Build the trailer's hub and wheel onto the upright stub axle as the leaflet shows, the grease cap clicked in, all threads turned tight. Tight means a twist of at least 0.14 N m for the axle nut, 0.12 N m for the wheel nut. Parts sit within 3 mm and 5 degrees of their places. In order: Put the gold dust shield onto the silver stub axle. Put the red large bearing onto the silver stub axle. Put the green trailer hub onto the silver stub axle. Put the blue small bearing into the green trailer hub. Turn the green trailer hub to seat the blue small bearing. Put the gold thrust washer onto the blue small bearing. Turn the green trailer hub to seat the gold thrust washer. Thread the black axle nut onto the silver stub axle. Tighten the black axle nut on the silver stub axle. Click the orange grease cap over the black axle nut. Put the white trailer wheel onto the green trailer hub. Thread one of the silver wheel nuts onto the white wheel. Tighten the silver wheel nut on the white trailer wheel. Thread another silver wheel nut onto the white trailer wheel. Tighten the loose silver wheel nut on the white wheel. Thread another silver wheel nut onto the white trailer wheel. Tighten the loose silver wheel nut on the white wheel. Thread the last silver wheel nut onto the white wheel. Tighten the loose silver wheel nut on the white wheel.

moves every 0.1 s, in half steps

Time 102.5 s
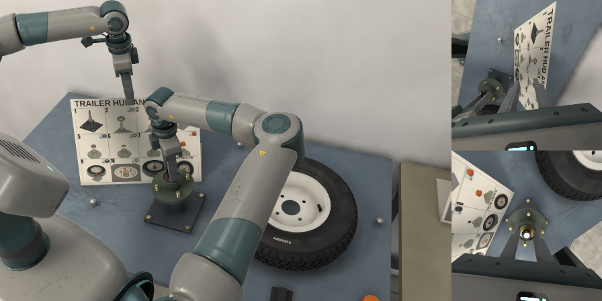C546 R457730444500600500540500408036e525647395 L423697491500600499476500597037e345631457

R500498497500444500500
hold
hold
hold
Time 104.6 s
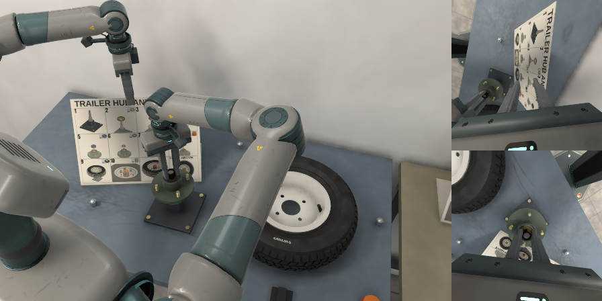C546 R457730444500600500407500463023e524642395 L423697491500600499476500597037e345630457

R502500499499648498500
R502500499500648500500
R502500499500648500500
R502500499499650498500e486474501
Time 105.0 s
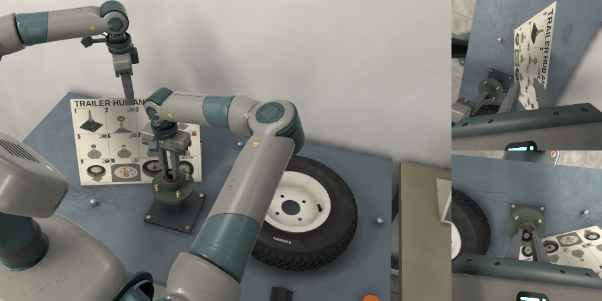C546 R457730444500600500410500544023e522638395 L423697491500600499476500597037e345630458

R503500498499650498500
R503500498499650498500
R503500498499648498500
R503500498499648498500
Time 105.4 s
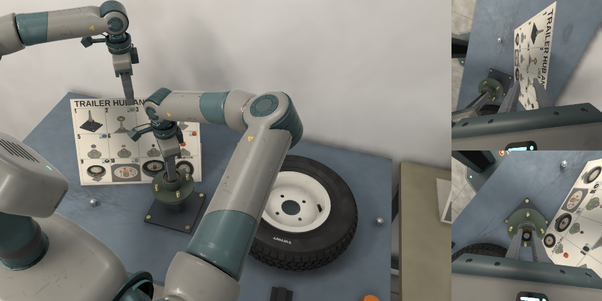C546 R456730444500600500473500596023e520633395 L423697491500600499476500597037e345630458

R503500498499624498500
R503498498500580500500
R503498498500538500513
hold
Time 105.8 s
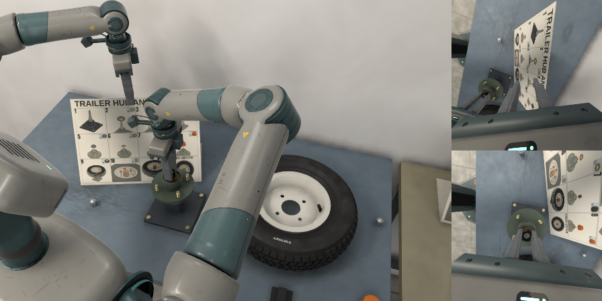C546 R456730444500600501527500596023e518630395 L423697491500600499476500597037e345630458

hold
hold
R499498496500474500500
R499498496500430500500
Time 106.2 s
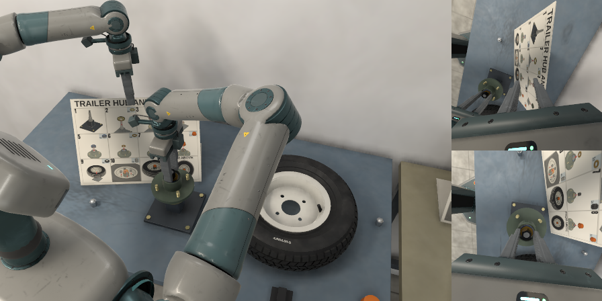C546 R457730444500600500526500596036e519630395 L424697491500600499476500597037e345630458

R500498497500388500500
R502500496500364500500
R500500497500354500500
R502498496500352500500
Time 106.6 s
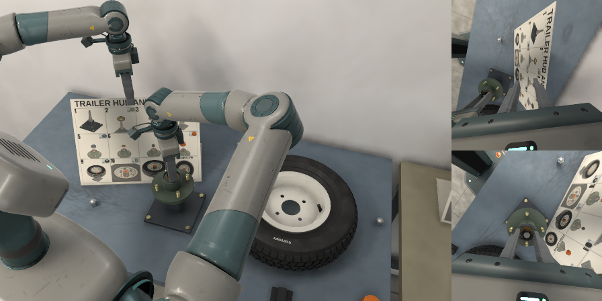C546 R457730444500600500470500595036e521635395 L423697491500600499476500597037e345630458

R500498497500350500500e507526502
R500498497500352500500
R500498497500352500500
R500498497500352500500
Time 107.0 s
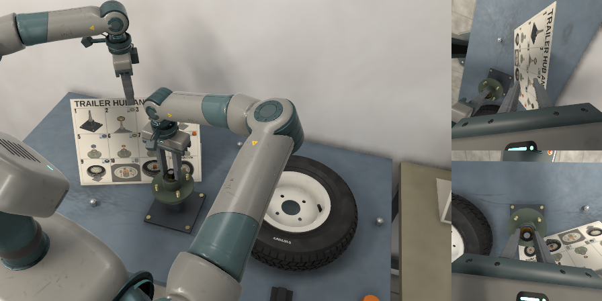C546 R457730444500600499405500531036e522638395 L423697491500600499476500597037e345630457

R502498499501352502500
R500498497501352502500
R500500497501352502500
R500498497500350500500
